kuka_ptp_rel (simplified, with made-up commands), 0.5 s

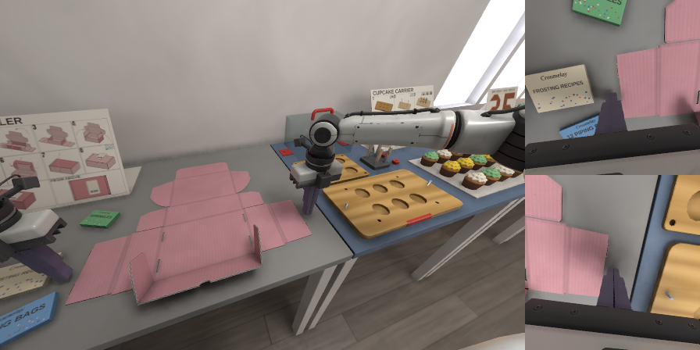R joints 108 51 -113 100 100 -80 45, 470 -271 26, -1 1 -100, 1 -100 -1, 0. L joints 116 59 -123 98 -77 78 -146, 462 350 27, -2 -1 -100, 2 -100 1, 0. Torso joints 295. Base. Camera 154 -26 439, 77 -24 -60, -29 -96 0

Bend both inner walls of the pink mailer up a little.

R: PTP_REL {A1 -2.22, A2 -0.45, A3 -0.35, A4 -0.60, A5 -1.35, A6 1.81, A7 0.04}
R: GRIP(5.0)
L: PTP_REL {A1 -3.92, A2 -0.25, A3 1.79, A4 -0.59, A5 -1.83, A6 -1.33, A7 0.44}
